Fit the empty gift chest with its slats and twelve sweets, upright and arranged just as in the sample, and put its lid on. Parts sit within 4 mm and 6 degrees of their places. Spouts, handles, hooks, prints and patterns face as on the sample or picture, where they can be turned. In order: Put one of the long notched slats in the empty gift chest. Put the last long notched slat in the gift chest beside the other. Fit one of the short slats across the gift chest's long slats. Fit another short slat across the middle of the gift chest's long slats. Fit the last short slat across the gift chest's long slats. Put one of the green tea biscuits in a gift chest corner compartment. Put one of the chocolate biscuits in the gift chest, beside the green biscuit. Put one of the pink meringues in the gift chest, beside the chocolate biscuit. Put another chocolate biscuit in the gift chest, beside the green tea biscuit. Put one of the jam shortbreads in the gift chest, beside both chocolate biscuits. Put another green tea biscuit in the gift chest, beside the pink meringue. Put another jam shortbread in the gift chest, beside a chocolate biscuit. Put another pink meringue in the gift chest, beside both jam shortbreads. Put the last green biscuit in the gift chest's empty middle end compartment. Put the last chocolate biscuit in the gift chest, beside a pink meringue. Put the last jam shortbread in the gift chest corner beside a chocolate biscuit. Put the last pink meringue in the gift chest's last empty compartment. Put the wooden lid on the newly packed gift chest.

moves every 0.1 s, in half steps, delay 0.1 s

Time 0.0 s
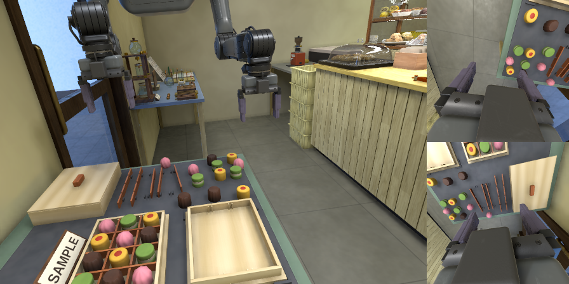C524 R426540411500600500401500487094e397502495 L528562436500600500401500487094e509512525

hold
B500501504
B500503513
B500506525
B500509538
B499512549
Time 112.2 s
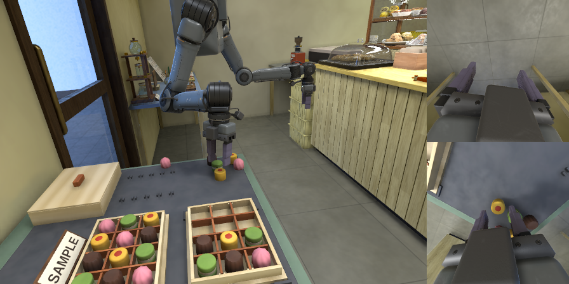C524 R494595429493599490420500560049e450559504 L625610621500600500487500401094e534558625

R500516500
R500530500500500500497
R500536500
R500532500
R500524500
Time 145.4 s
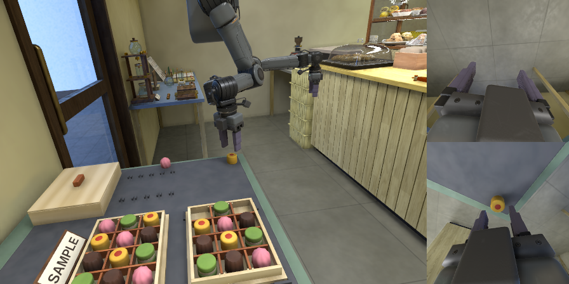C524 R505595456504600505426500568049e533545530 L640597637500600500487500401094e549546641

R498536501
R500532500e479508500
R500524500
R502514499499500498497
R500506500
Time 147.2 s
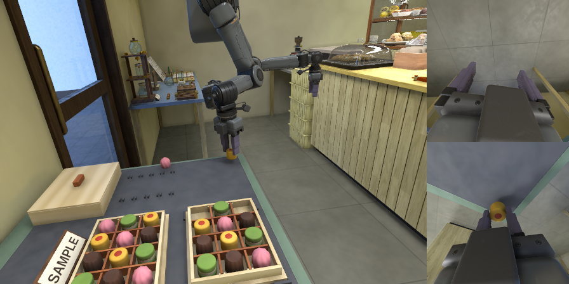C524 R505597456505600505426500567035e534545528 L640597637500600500487500401094e549546641

R501470418e472514440
R500494401501496502500e441524434
R502500395501496502500e438518425
R504500394500496500500e438514425
R504500394499496498500e441504421
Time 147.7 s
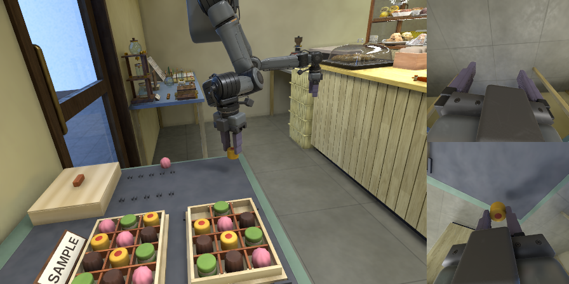C524 R506589434504600506425499566035e528547510 L640597637500600500487500401094e549546641

R502502395e447494415
R504500394498496501500e449484412
R504500394498496501500
R503500392
R503502397499498498500
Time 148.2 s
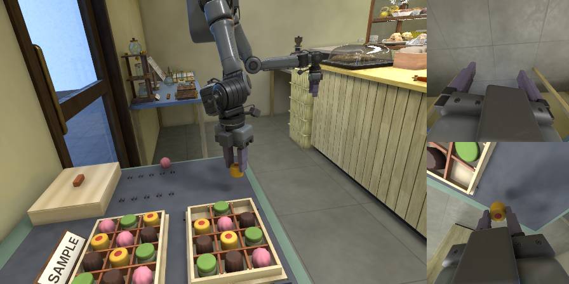C524 R507589405504600506422499563035e513545486 L640597637500600500487500401094e549546641

R503502406499496498500
R503506425497496499500
R502516448
R502518471
hold
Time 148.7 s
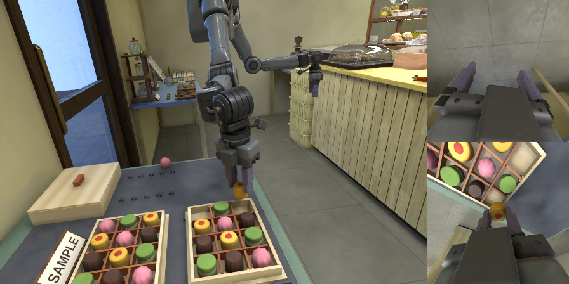C524 R507590383503600506421499561035e502534467 L640597636500600500487500401094e549546641

R501502497
hold
hold
R500524500
R500546500
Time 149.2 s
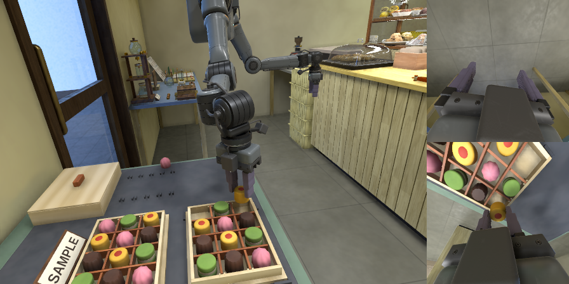C524 R508592381504600505421500561035e501533465 L640597637500600500487500401094e549546641

R501546502
R500532500
R499518498
R500510500500500500513
R502504499
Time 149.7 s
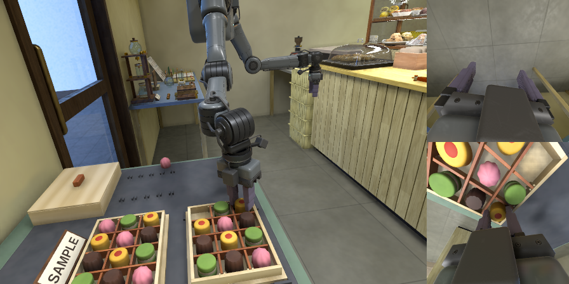C524 R507601382504600506421500561035e498533465 L640597637500600500487500401094e549546641

hold
hold
hold
hold
R500498500
R498478504
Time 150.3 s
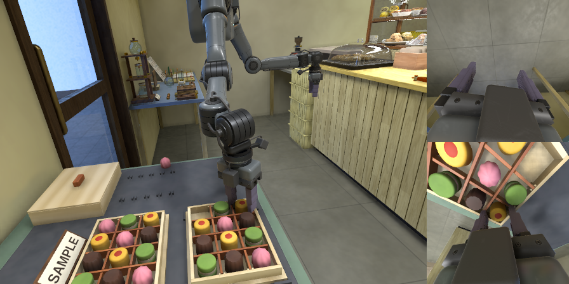C524 R508602381504600506421500561048e498532465 L640597637500600500487500401094e549546641

R492460509
R473466534500506500500
R450484561500514500500
R435498579499520503500
R431500581499520503500
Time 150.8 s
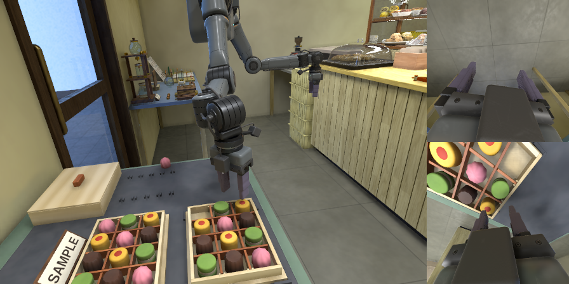C524 R502595388504600505424500565048e500539473 L640597636500600500487500401094e549546641

R431500581499518503500e517532562
R431502581501518502500e519526556
R430504582501520502500e517524557
R431502584499520503500e516520556
R432502583499518503500
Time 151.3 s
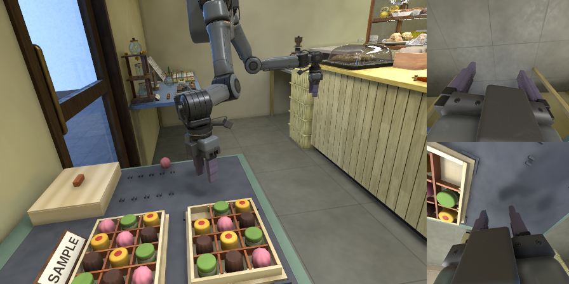C524 R483595410503600503437500578048e505548491 L640597637500600500487500401094e549546641

R433502580499518503500
R430502579501520502500
R431500581501520502500
R433500580499518503500e506508543
R433502580499518503500e498508552
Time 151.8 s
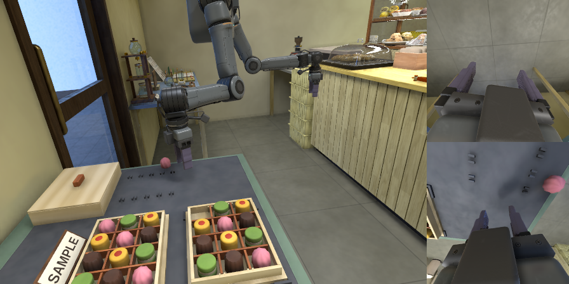C524 R464595433502600501452500588048e509551503 L640597637500600500487500401094e549546641

R431502581499518503500e493508552
R434500577499518503500e491506549
R444500567499516503500e491504540
R457500550501512502500e490504531
R477500527501506502500
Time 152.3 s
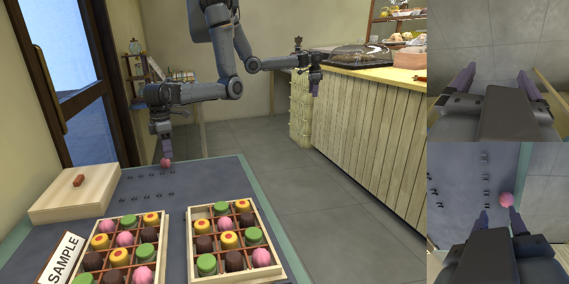C524 R446595454501600500467500595048e509553516 L640597637500600500487500401094e549546641

hold
hold
hold
R500516500
R500530500500500500497
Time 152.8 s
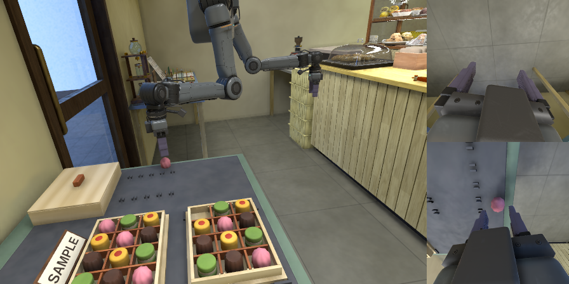C524 R443595457500600500470500595048e508553518 L640597637500600500487500401094e549546641

R500534500
R499532498500500500496
R501524497
R500514500500500500497
R500508500
